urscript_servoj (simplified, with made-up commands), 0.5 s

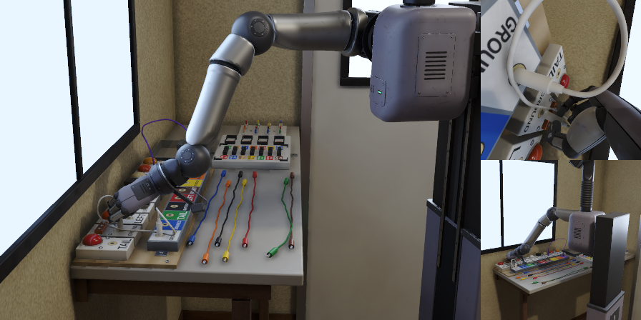R joints 98 -4 22 73 32 42 -100, 643 -49 49, 49 -57 -66, 76 65 0, 1, tips 15 28 90, 17 47 92, 6 36 57, -8 34 51. Torso joints 831. Base. Camera 586 1248 543, -14 -95 -28, -99 15 0
servoj([1.7086, -0.0716, 0.3868, 1.2733, 0.5521, 0.7303, -1.7458])
rq_move(252)
set_thumb([0.015, 0.028, 0.090])
set_index([0.017, 0.047, 0.092])
set_middle([0.006, 0.036, 0.057])
set_ring([-0.008, 0.034, 0.051])
set_torso([0.831])
set_base([0.000, 0.000, 0.0000])

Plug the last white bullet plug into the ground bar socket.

servoj([1.6998, -0.0815, 0.3808, 1.2675, 0.5513, 0.7473, -1.7486])
rq_move(254)
set_thumb([0.015, 0.037, 0.085])
set_index([0.017, 0.037, 0.086])
set_middle([0.006, 0.037, 0.053])
set_ring([-0.008, 0.034, 0.048])
set_base([0.000, 0.000, -0.0001])
